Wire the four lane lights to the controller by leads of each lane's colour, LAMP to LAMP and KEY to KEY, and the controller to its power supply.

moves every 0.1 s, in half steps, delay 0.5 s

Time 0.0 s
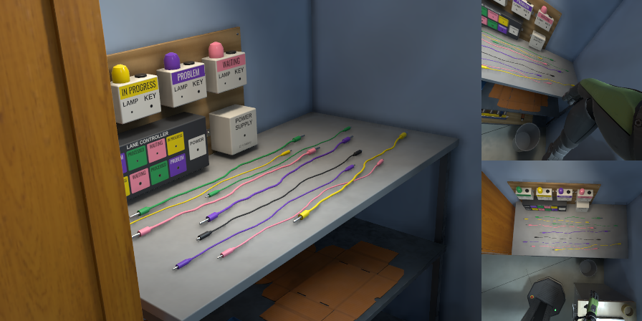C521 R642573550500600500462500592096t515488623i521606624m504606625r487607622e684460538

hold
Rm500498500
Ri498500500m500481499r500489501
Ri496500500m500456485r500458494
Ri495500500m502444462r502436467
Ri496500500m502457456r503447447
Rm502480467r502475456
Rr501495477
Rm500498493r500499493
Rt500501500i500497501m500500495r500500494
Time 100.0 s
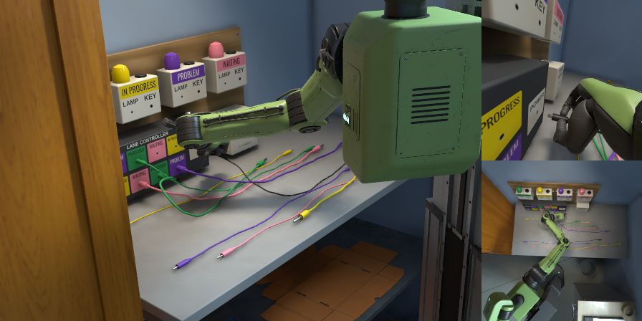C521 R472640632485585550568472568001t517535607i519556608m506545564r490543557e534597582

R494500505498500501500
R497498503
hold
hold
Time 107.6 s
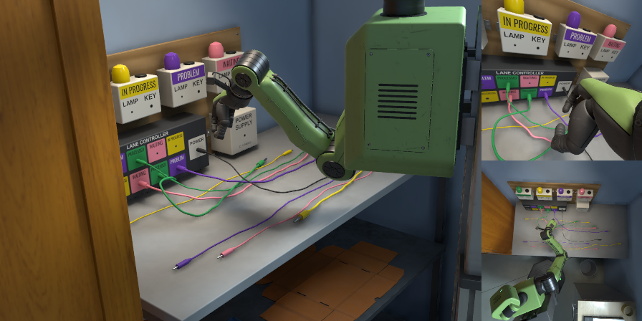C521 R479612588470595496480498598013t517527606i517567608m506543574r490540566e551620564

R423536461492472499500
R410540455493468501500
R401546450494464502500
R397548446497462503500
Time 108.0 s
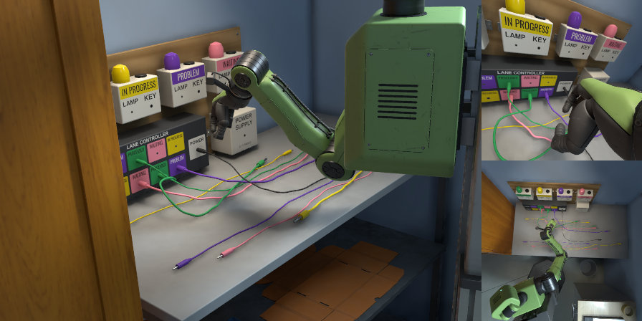C521 R478612587470595496479498598013t517527606i517567608m506543574r490540566e551620564

R391550442500460503500
R390550441501462504500
R397552446502466506500
R409552454505470506500
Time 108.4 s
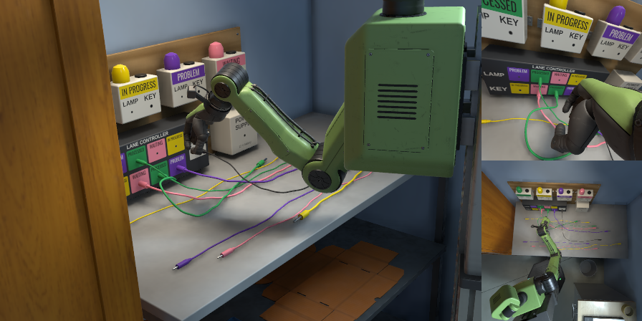C521 R462620579473595484459503591013t517527606i517567608m506543574r490540566e542622554

R429556471505478503500
R450562490504488502500
R468560506503496503500
R485552513
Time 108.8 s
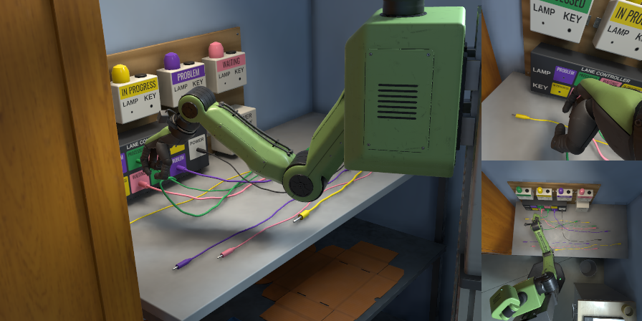C521 R439631566477594476435503576013t517527606i517567608m506543574r490540566e530621541

R493530511501502502500
hold
hold
R501500502
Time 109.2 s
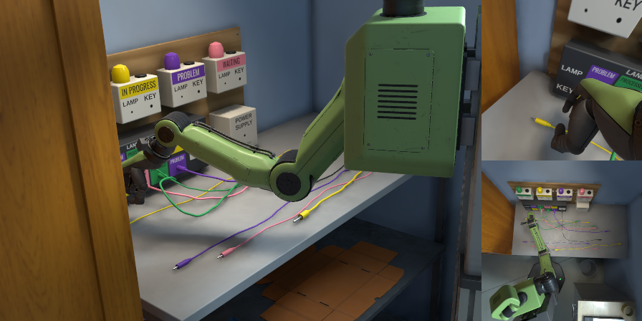C521 R426643561479595476425500566013t517527606i517567608m506543574r490540566e523618536

hold
hold
hold
hold
hold
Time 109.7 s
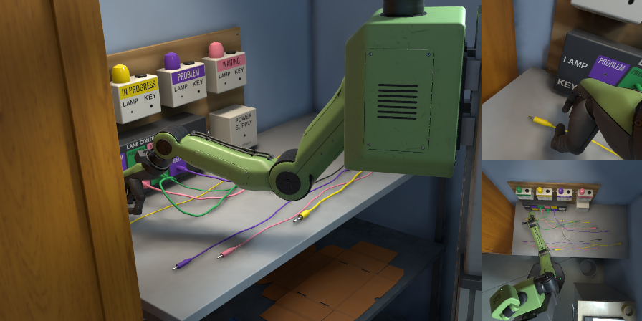C521 R424648563478595477426499567013t517527606i517567608m506543574r490540566e523618536

R485504482497498500500t500502499i500498499
R469512466494496502500t501506498i501494498m500500498r500500499
R469522466494496502500t500502499i500498499m500500499r500500501
R482534479t501506498i501494498m500500498r500500498
R492534491t500498501i500502501m500500501r500500501
R499530498
R500522500
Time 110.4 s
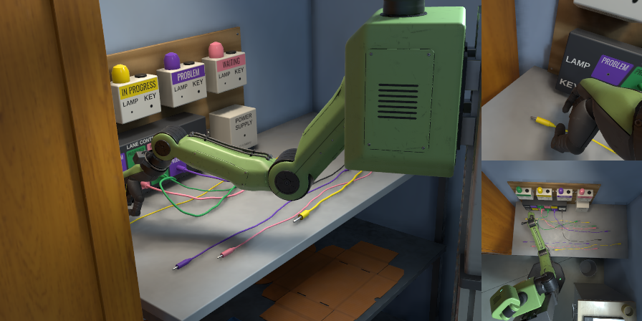C521 R423649562478595476425499566012t517527606i517567608m506543574r490540566e522618536

R502516499
R500508500
hold
hold
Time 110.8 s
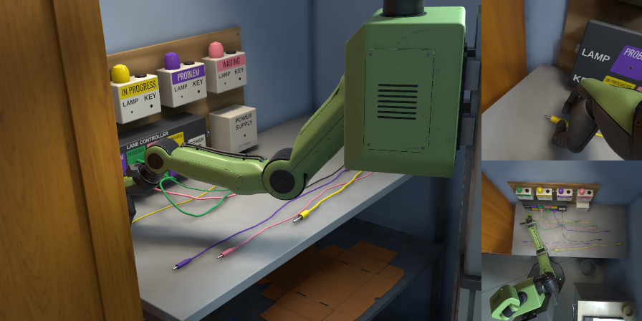C521 R419656557478594473424500565006t518531605i518562607m507543573r490540565e519616533

R500504500t500504500i500496500
R500506500
Ri500495500
Rt499503501i500496501
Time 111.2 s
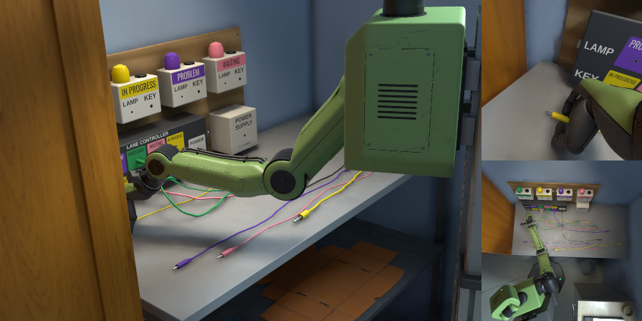C521 R419658557478594473424500565010t518529606i518565607m507543574r490540566e519616533

Ri500496501
Ri500496501
Rt500503500i501495500
Ri500499500
R502508499t500501499i500498499r500500499
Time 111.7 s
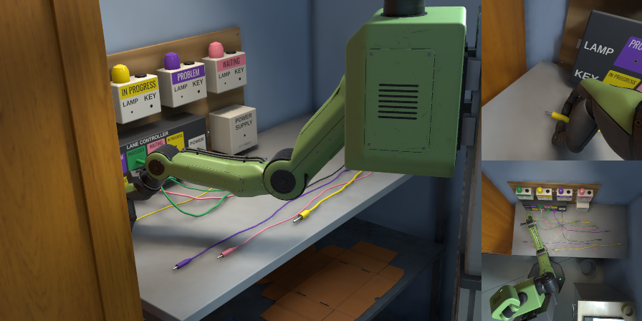C521 R419658557477594473424500565005t518532606i518562607m507543574r490540566e519616533

R502506499t500504497i501496497m500500497r500500497
R502496499t500506496i501493496
R502480499m500500497r500500497
R499458498t500505498m500500497r500500497
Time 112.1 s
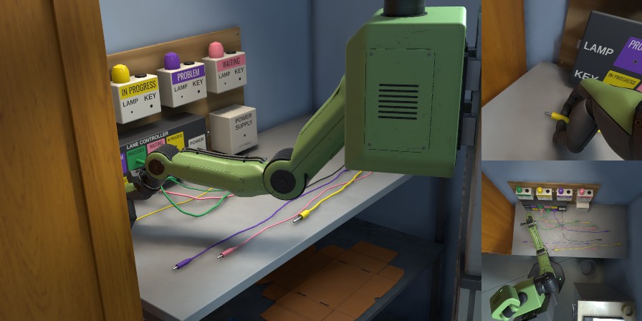C521 R418658557477594473424500565001t518534607i518557608m507543574r490540566e519616533

R501442502500502500500t500503499i500496499m500500497
R523434512493510498500t500502500i500497500m500500497r500500497
R549434524488522495500m500500497r500501497
R574440535482534491500t501503499i501497498m500500497
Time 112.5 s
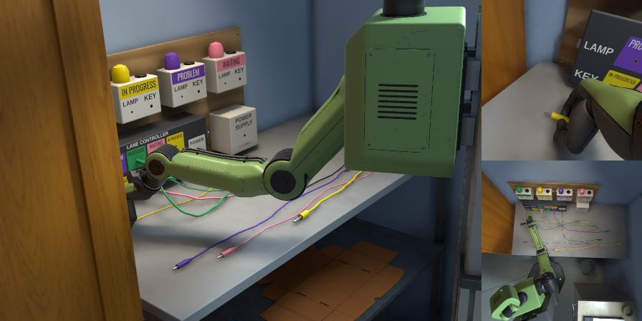C521 R419658557478594473424500565000t518535605i519556607m507543572r490540564e520616533

R590444539481542490500t501504498i501496497m500500497r500501498
R592450538481542490500t501505497i501495497r500501498
R582456533484540490500t501506497i501495497m500501498
R566464528488534492500t501507497i501494497r500501498
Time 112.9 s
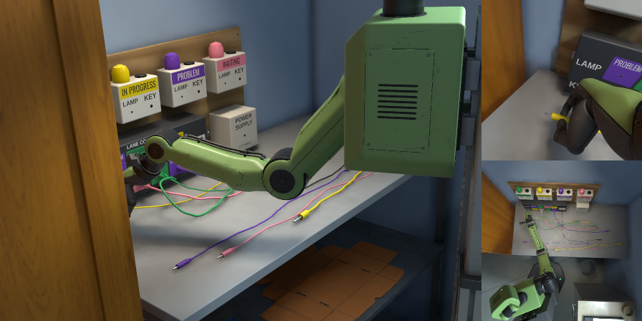C521 R420647558477593472426502567000t517535606i519556608m507543568r490540561e520616534

R552474522492526494500t501507497m500501498r500501499
R529486512496514495500
hold
R500500500t501504498i501496498
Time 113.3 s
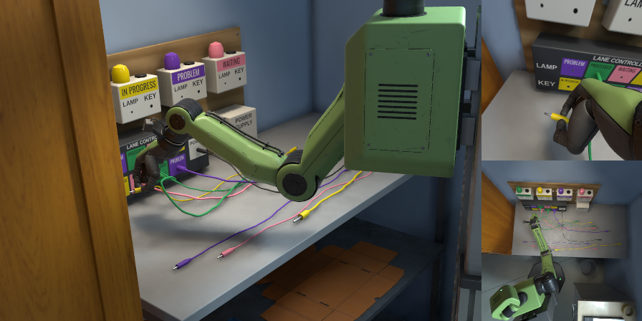C521 R438635565474591467447515584000t518535606i519555608m507543565r490541558e527620540

Rt500503499m500500501
Ri500497499r500500501
Rm500500502
R503500500500502500500
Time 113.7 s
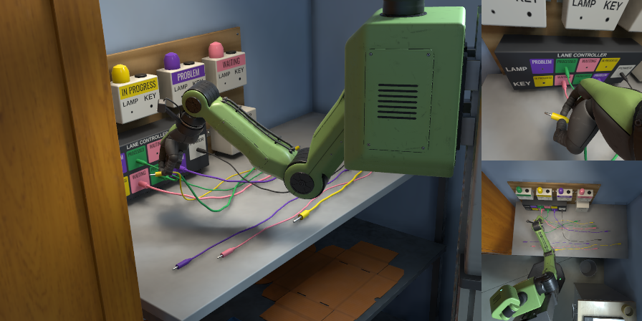C521 R448629570471590467465522591000t518535606i519555608m507545563r490543556e531621544

R524502506496514498500
R546506514492526496500
R562510521491538495500
R567510530489544493500
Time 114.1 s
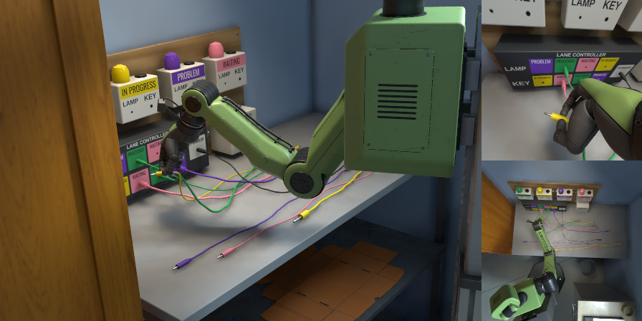C521 R448629570472590467465523591000t518535606i519555608m507545563r490543556e531621544

R556510545489550493500
R536508561491556495500
R513504583492558496500
R494502599492558496500
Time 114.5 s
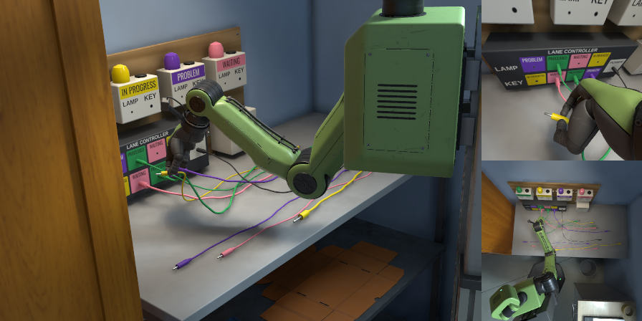C521 R453630571470589467474526593000t517535606i519556608m507545565r490543557e534622546

R485500601493554498500t501505498i501495497
R485500594493552498500m500500499
R489498583493546501500t501506497i501494496r500500499
R491498573496542501500t501507497i501493497
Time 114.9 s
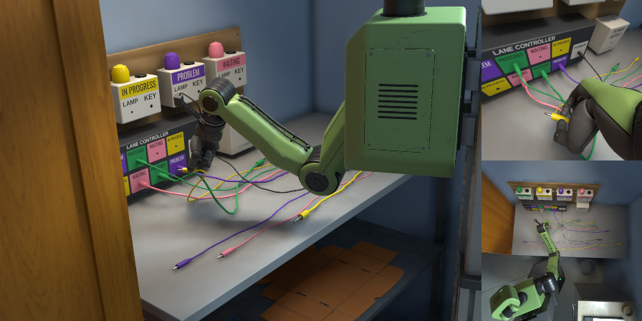C521 R464632580462588473510533594000t517535606i519556608m507545565r490543557e540622552

R495500559496534501500i501493496m500500499
R496500545497526503500t501508496
R499500524498514501500
Rt501505498i501495497
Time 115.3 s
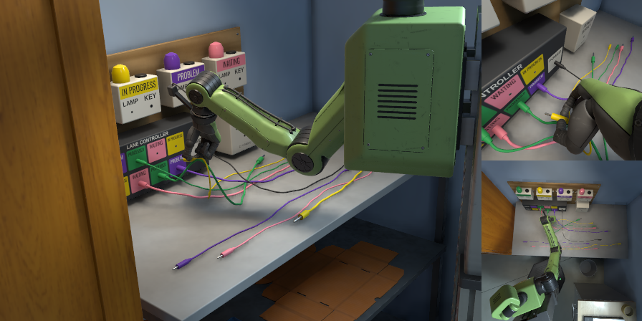C521 R461632599455588483542538583000t518535606i519556608m507545565r490543557e533613562

Rt501503499i501497498
Rm500500501r500500501
R500500500
Rm500500502
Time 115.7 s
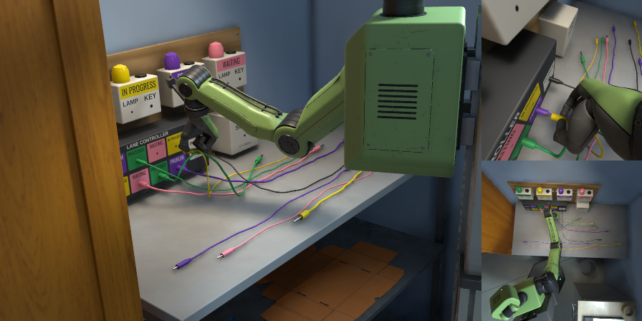C521 R459632614451587493565542564000t518535606i519555608m507545563r490543556e527605567

hold
hold
R492500506503500503500
R487500513505500506500
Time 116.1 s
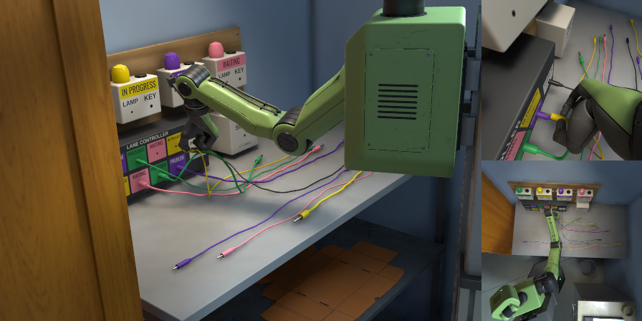C521 R459632615451587494566542563000t519535606i519556608m507545563r490543556e527605568

R486500514505498506500
R488500510504498505500
R491498508
R494498505
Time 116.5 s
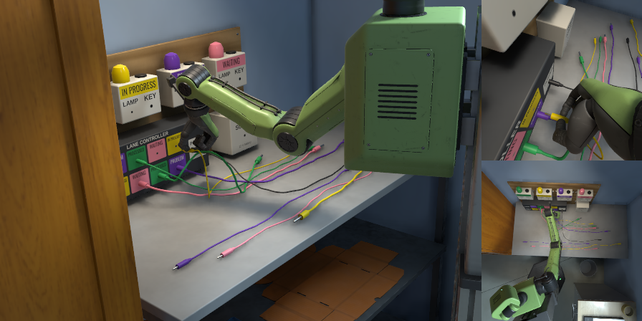C521 R459632615451587494566542563000t519535606i519556608m507545565r490543557e527605568

R495500504500500500500
R495502504
R497500503
hold
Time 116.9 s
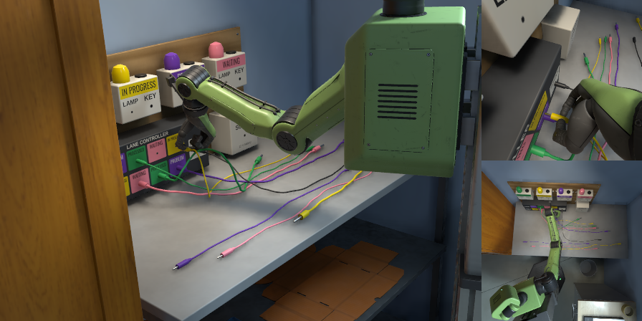C521 R456632618448585495564542564000t519535606i519556608m507545565r490543557e527604568

Rt500504498i500495498
Ri500496498
Rm500500499
Rt501505498i501495498m499500500r500499501
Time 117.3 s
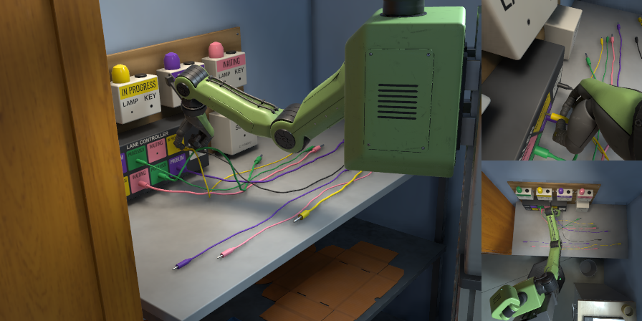C521 R455632619447585495563543565000t519535606i519556608m507545565r490543557e526603568

Rt501510495i502491495
Rt501512494i502489493r499500500
R495500504t502514492i503487491m500500499r500501499
R492500506498500501500t502516490i502484489
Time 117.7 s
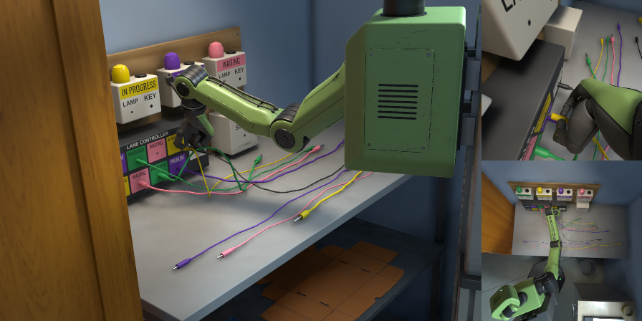C521 R455632619447585495563543565000t518535606i519556608m507545565r490543557e526603568

R492500506t504519489i500482487m501500498r500501499
R492502506t505521487i504480485
Rt505523485i505478483r500500499
Rt506524484i506478482
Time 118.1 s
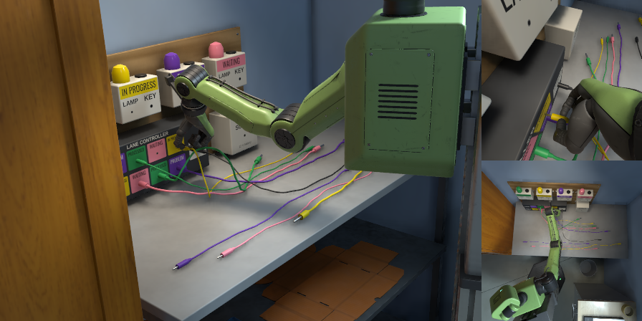C521 R455632619447585495563543565000t518535606i520556608m506545565r490542558e526603568

hold
hold
hold
hold
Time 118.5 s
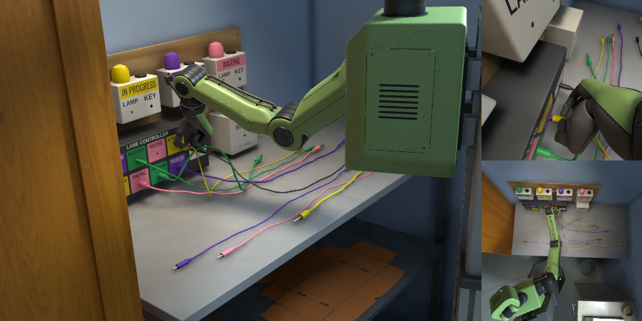C521 R454631620447584495563543564000t516536606i519556608m507545563r490543557e525602569

hold
R503502497t506520488i505480485
R511502491502502499500t506516491i504484489
R517504486t504513493i503486491
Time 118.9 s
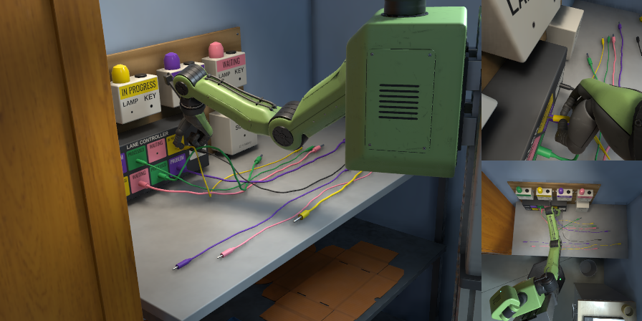C521 R454631620447584495563544564000t516536606i518556608m507545563r490543556e525602569

R518502485t503511494i503489492m500501499
R512500490t501506497i501493496r500501499
Rt501503498i501495497
hold
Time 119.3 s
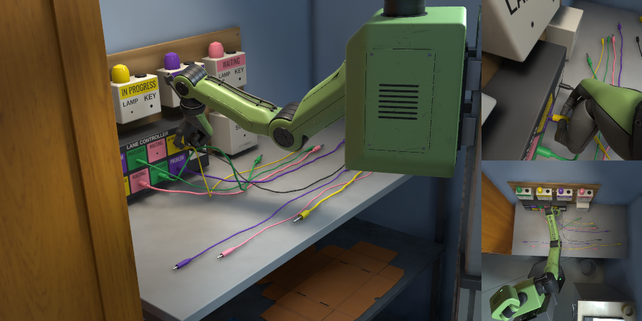C521 R454631619446584495563543564000t517536606i519556608m507545563r490543556e525602569

Ri501496497m500500501r500499501
Rm500499501
Ri501496498m500499502r500499502
Rt500504499
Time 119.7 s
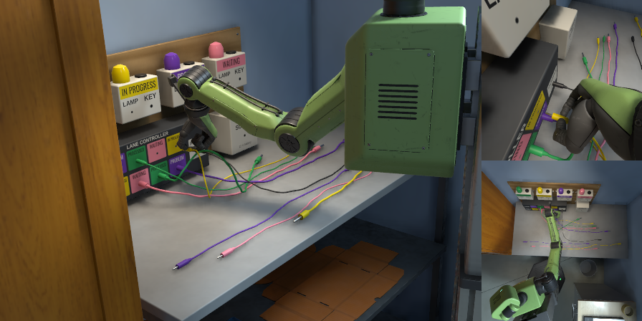C521 R457632617447585497564542564000t519535606i519555608m507545562r490544555e528605568

hold
R498500501503498503500
R495502504506498508500
R495502504508498509500
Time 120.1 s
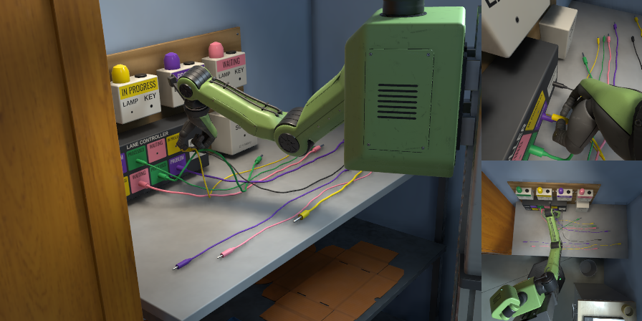C521 R457632617447585497564542564001t519535606i519555608m507545563r490543556e528605568

R495502504508498509500
R495502504508498509500
R495502504506498508500
R495500504
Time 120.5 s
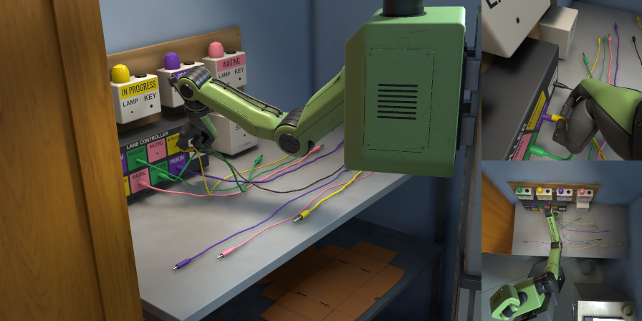C521 R457632617446584497563542565000t519535607i519555608m507545564r490543557e528605568

R494500505
R494500505
R494500505
hold
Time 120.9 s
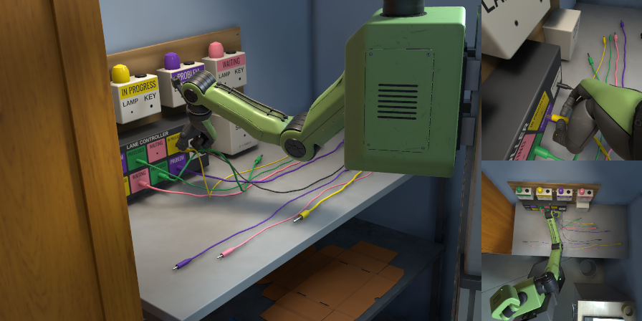C521 R456632618441580501559543568000t519535607i519556608m507545564r490543557e531608567

R498500501501500502500
hold
hold
R508500491
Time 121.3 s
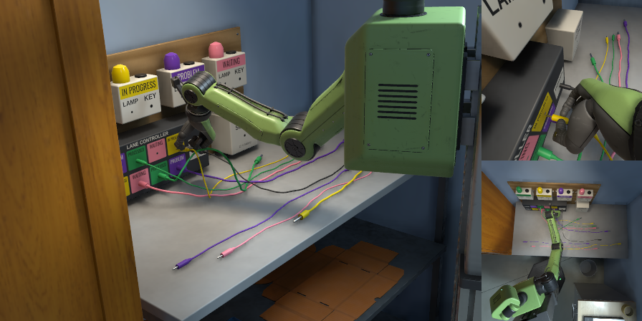C521 R455632619440580501558543569000t519535607i519555608m507545564r490543557e531608567

R517500483502502499500
R515500487
hold
hold
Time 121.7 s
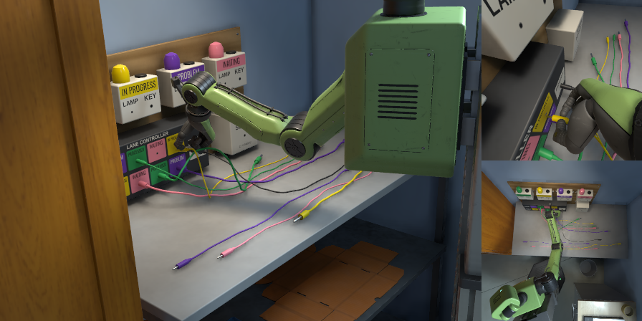C521 R454632620439579502558543569000t518535607i519556608m507545564r490543557e531608567

hold
R499500498
R500498497500500500500
hold
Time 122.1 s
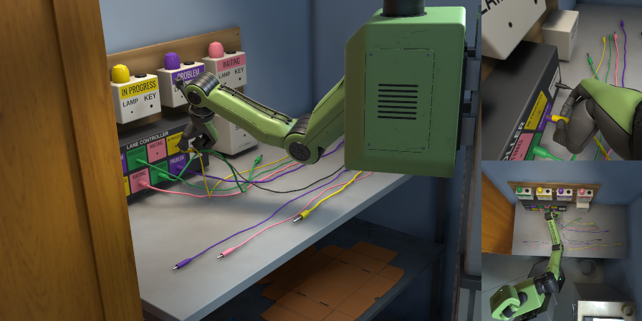C521 R457632617439579502559543569000t518535607i519556608m507545564r490543557e533610567

R499500498
hold
hold
hold
R498498501501502504500
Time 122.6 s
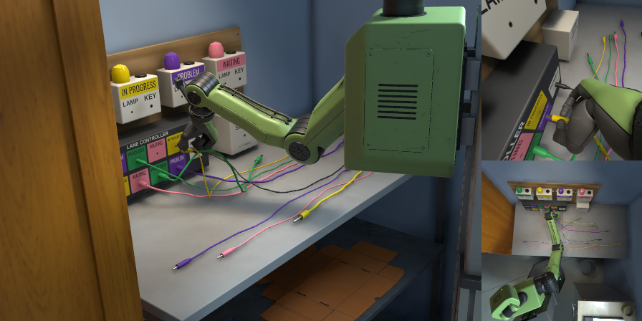C521 R457632617439579502559543569000t518535607i519556608m507545564r490543557e533610567

R497496503501506507500
R497496503502508509500
R497496503503508510500
R498498504503508510500
R497496505502508509500
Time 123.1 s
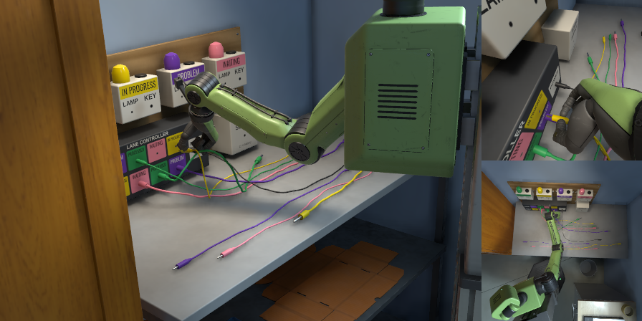C521 R457632617439579502559543569000t518535607i519556608m507545564r490543557e533610567

R494496505501504507500
R493498504
R494500505
R494500505
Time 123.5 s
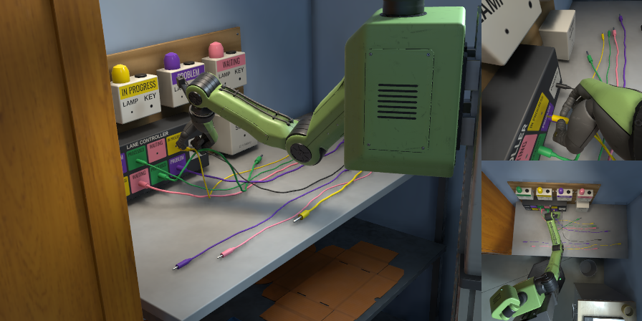C521 R456631618435575506559545567000t518535607i519556608m507545564r490543557e534611567

hold
hold
hold
hold
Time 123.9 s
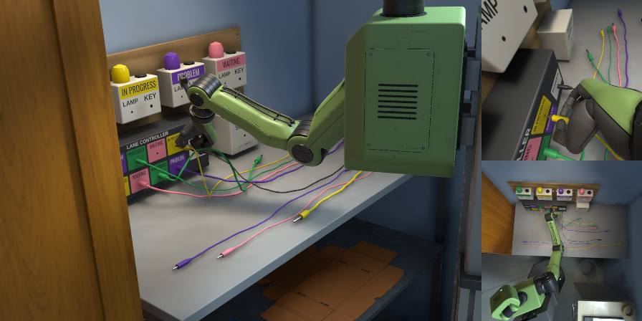C521 R455631619432572510559548565000t518535607i519556608m507545564r490543557e535611567

hold
Rt501506497i501493495m500500502r500499501
Rt501510495i502490493m500500501
R497500503t501512494i502489492r500500499
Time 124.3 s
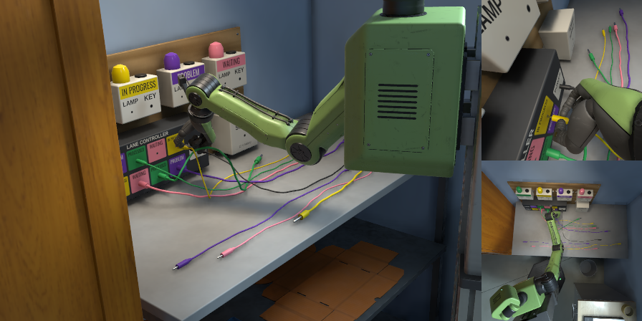C521 R454631620431572509559548565000t518535607i519556608m507545564r490543557e534610567

R495502504i502488493m500500498
R492502506t502513493i501487491
R491504505t501516491i500485491
R493502504t502518489i501483489
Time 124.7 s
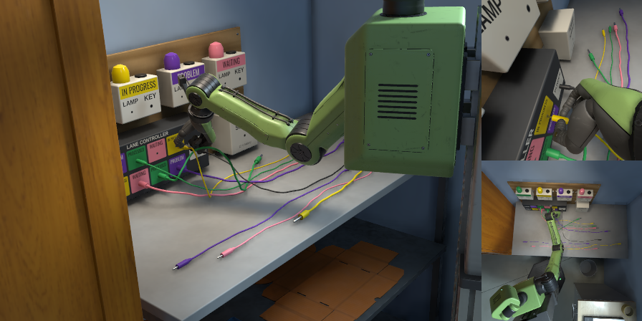C521 R454631620431572509559548565000t518535607i519555608m507544565r490542557e534610567

R495502504500502500500t503521487i503481487m500501499
Rt504523485i505479484
Rt504525483i505477482
R497500503500500500500
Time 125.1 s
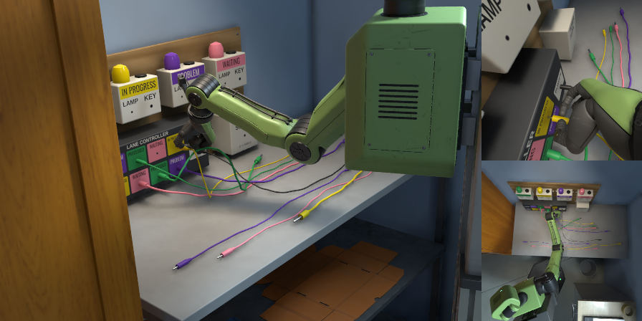C521 R454631621431572509559548565000t517535607i520555608m507544563r490543556e533610567

R495500504
R494500505500498500500
R491498508500498497500
R489498512499496496500
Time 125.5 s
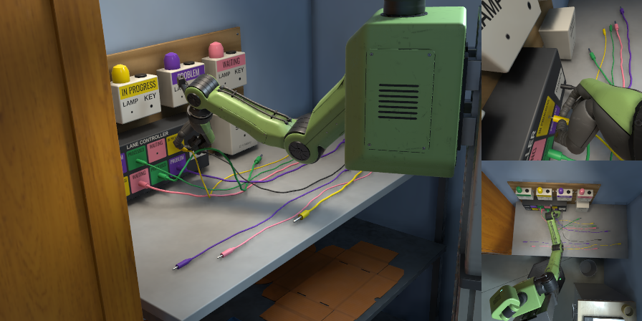C521 R453631621431572509559548564000t517535607i519556609m507545563r490543556e533609567

R489498512
R489498512499498498500
R487498513i505477480
R486498514
